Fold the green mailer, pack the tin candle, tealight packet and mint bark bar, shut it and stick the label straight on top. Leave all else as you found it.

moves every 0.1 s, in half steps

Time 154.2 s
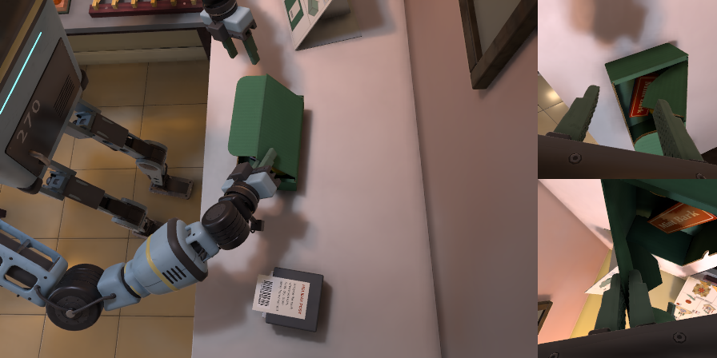C571 R485711335538542583420560506006e395695258 L472706390521594472582468452058e432681472

R475522504494498464500 L501478472480454518500
R477524503496500463500 L496488441483464516500
R480522501495500466500 L492496413487474514500
R489514501497498481500 L492500400490480510500
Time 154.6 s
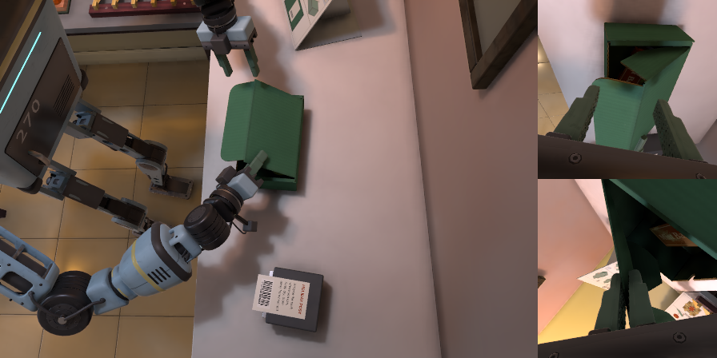C571 R481716335548533581439579504006e386703256 L471703376518592466594474478058e438685463

L491504403493484508497
R498502501500500500500 L492512413494490506500
L493520424496492505500
L494524430
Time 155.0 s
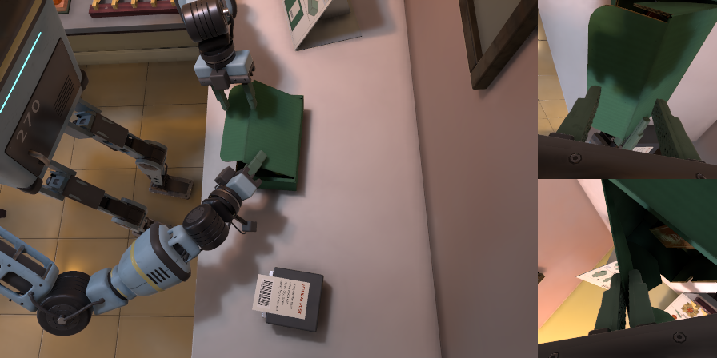C571 R481716335548533581439579503006e385704256 L469706357517592464596477487055e443690446

L495528437500496500500
L504536452498496496500e503514467
L513542470498498492497
L526536486497500486500
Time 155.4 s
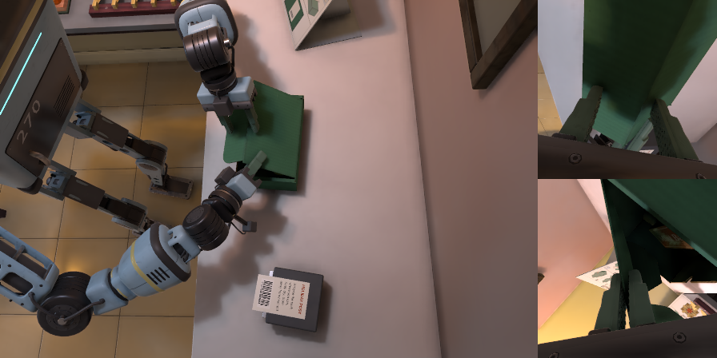C571 R481716335548533581440580503006e385704256 L471714348521591463596473489053e444694437

L535528493497500481500
L526518497500500487500
hold
L503502501499500498500
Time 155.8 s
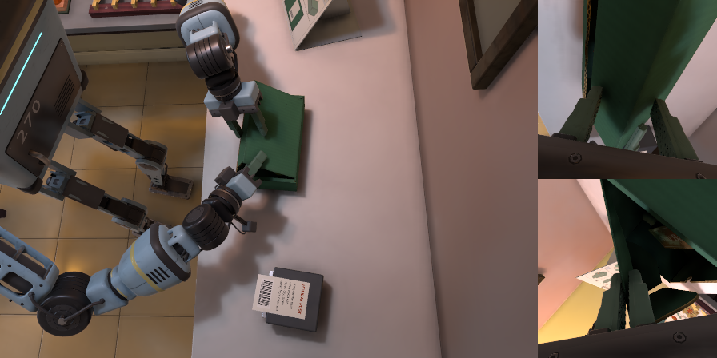C571 R481716335548533581439579503006e385704256 L475717347528589463593466489053e443695438

hold
hold
R496506500500498491500 L504508500500500491500
R492512502499498482500 L506516499499502485500
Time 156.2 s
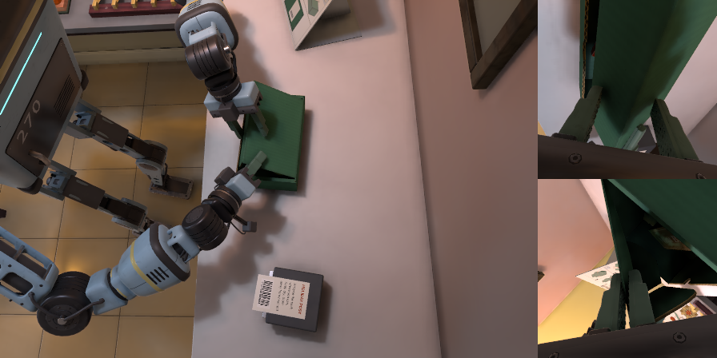C571 R480717335550531581443582503006e384704256 L475718347531587462592462488053e442696438

R489514501499498480500 L503518501498502483500
R489514501498498483500 L498516501497500486500
R490516503498498483500 L498516501498500488500
R490516503498498483500 L498518501500500487500e483522507
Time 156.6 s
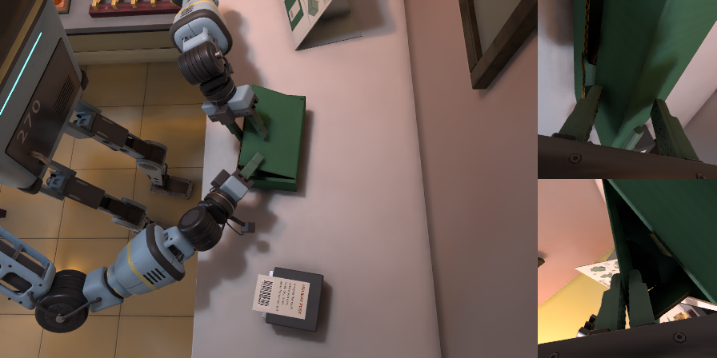C571 R479720336554525580456590502006e380709257 L475722347539583460588453488053e440698441

R492516502498498483500 L498518501500500487500e477528503
R492516502498498483500 L498518501498500488500e477526503
R494510501 L498510501
hold
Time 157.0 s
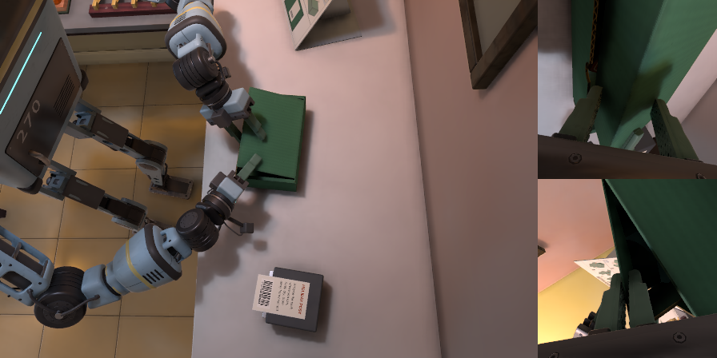C571 R478722336556521580465594500006e376713259 L474725347544580460584447489053e436703442

R498502501500498500500 L502500499
hold
hold
R498502501500498500512
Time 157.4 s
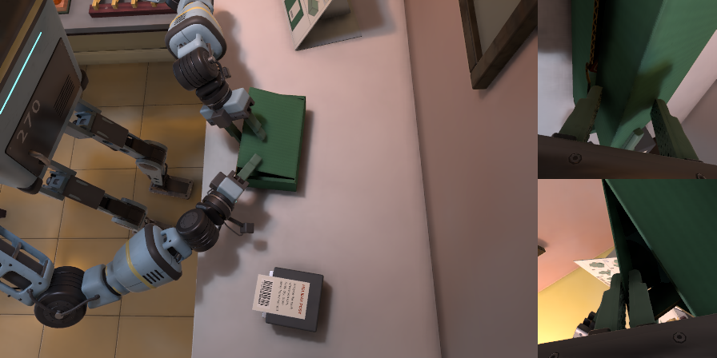C571 R478722336556521580465594500007e376713259 L474725347544580460584447489053e436703442

hold
hold
L500502500500500500497
R500498496 L500502500500500500509
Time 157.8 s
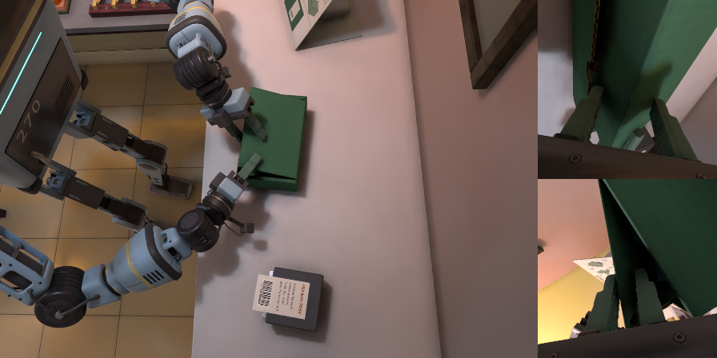C571 R477723336556521580465594500018e376713259 L474725347545580460584447489051e436703442

R493496479
R485494460
R482496450
R482494449501500502500 L500502500501500502504
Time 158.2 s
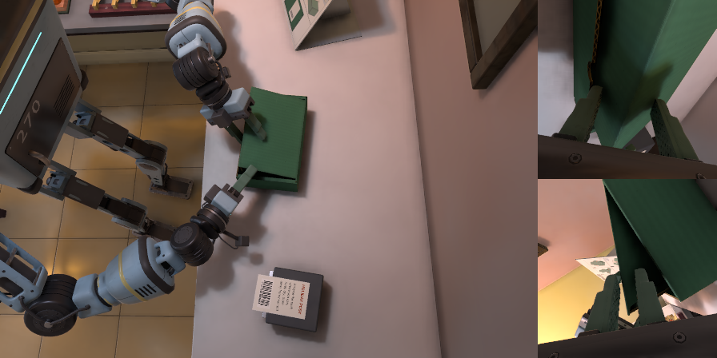C571 R474722327556521580465594500018e372713255 L474725347545580460584447489057e436703442

R484490445500502504500 L498502501501500511500
R488480440501506506503 L496500500502502517504
R497464436503512510500e482468453 L496502500502502521500
R504452436505514513500e489458449 L496502500502502521500
